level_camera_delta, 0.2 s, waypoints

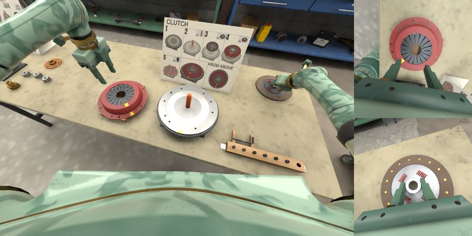R 573 497 500, 18 78 60, 96 0 -29, 38. L -284 336 389, 0 100 0, 29 0 96, 60. Base. Camera 528, 0 87 49, 100 0 0

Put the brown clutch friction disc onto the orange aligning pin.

R499469499501500500490 L500500499 B500500500
